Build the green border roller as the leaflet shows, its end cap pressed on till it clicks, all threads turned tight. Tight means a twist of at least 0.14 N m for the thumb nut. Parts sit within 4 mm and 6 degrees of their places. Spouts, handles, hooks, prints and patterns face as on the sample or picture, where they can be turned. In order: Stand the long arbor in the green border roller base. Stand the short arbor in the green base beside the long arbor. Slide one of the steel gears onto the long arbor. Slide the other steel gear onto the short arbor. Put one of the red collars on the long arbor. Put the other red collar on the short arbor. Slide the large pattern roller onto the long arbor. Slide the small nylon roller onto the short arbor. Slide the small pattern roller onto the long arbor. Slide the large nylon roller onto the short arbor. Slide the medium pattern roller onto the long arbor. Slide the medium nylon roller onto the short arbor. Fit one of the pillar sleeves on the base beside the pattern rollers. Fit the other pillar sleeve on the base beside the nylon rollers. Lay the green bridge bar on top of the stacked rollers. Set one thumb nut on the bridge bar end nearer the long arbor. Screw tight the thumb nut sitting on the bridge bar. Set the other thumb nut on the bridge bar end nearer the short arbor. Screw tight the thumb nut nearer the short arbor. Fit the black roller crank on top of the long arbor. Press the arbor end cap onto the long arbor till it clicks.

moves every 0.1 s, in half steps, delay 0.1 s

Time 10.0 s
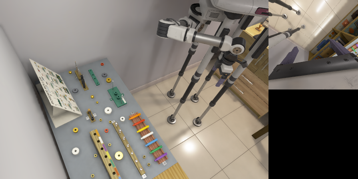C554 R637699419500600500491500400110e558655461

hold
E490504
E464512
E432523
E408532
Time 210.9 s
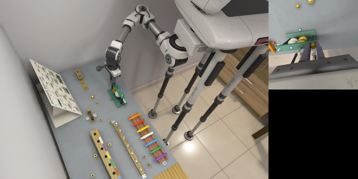C554 R489741434501600500441501581019e528670515

R500500500500506500500
R500500500500530500500
R500500500500558500500
R500500500500570500500
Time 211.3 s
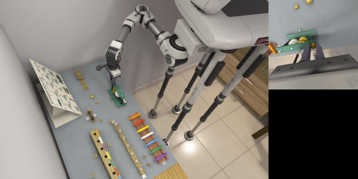C554 R489741434501600500454501589019e528669515

R500500500500568500500
R500500500500554500500e500500500
R500500500500540500500
R500500500500534500500
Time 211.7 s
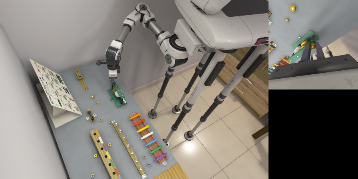C554 R489741434501600500494501600019e528668515

R501500498500530500500
R501500498500518500500
hold
hold
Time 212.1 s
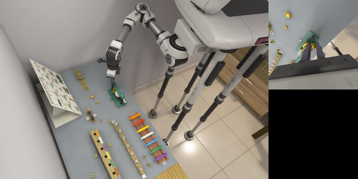C554 R489741434501600499516500599019e528668515

R501500498500538500500
R501500498500578500500
R501500498500592500500
R501500498500594500500
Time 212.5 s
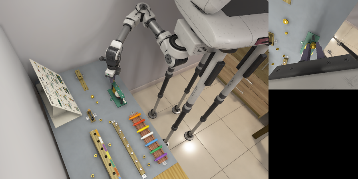C554 R489741435501600499550500586019e528665515

R501500498500596500500
R499500497500594500500
R498500499500572500500
R498500499500548500500e500500500
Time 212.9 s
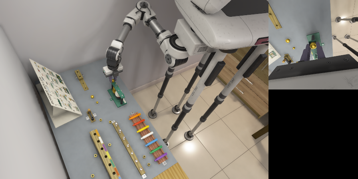C554 R490741434500600500590500543021e528662514

R497500501500538500500
R498500499500532500500
R498500499500518500500
hold
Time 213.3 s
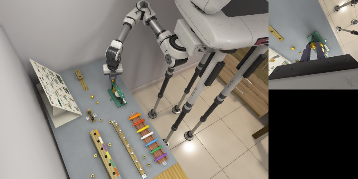C554 R490741434501600500599499513020e528662513

hold
R497500501499528502500
R497500501499552502500
R497500501500540500500
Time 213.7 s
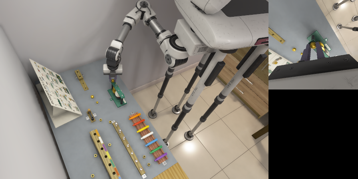C554 R490741434501600500600499503020e528661513

hold
hold
R498500499500504500510
R498500499500504500509
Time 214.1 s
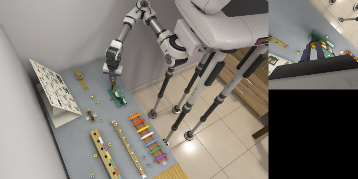C554 R490741434501600500599499487020e528660513

hold
R499500502
hold
hold
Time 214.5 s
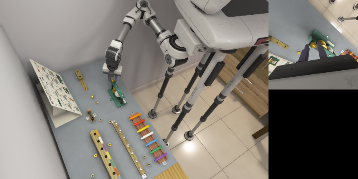C554 R489741434501600500599499485029e528660513

hold
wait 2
R501500498500454500500
R501500498500410500500
R500500500499394502500
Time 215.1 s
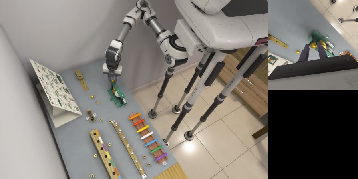C554 R489741434501600500600499498029e528661513

R499500502499392502500
R500500500500392500500e499522506
R500500500500392500500
R500500500500394500500
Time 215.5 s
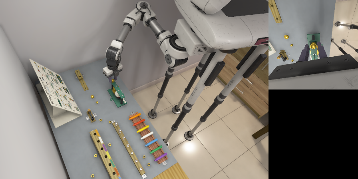C554 R489741434501600500571500571029e528665514

R500500500500394500500
R500500500500392500500
R500500500500392500500
R500500500500392500500e500520504
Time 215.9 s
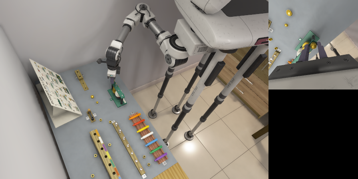C554 R489741434501600500498500600029e528668515

R500500500500392500500
R500500500500394500500
R500500500500394500500
R500500500500392500500
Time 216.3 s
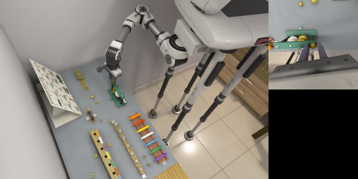C554 R489741434501600500426501567029e528671515

R500500500500392500500
R500500500500392500500
R500500500498394499500
R500500500498394499500
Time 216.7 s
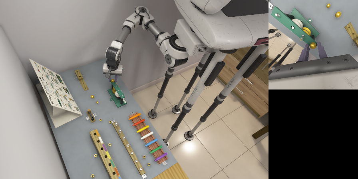C554 R489741434501600500400501493029e528673516

R500500500500392500500e499516502
R500500500500392500500
R500500500500392500500
R500500500500392500500
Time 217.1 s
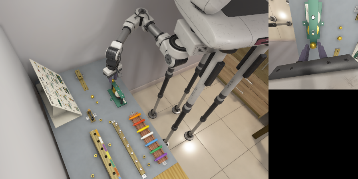C554 R489741434501600500444500417029e528676516

R500498500500400500500
R495482497500436500500
R490468494500470500508
R475474487500476500500
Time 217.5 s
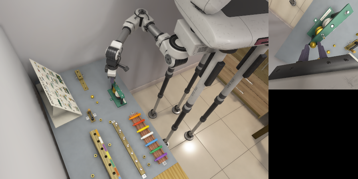C554 R489738434501600500500500400029e527675516

R460492481500470500500
R453506476500466500500
R454514475500466500500
R454516475500466500500
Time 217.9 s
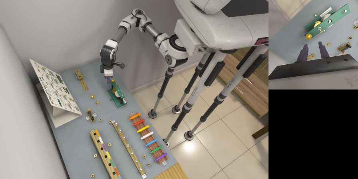C554 R481737430501600500520500402037e521676511

R453518476499464502500
R453516476499464502500
R453516476500464500500
R453518476500464500500
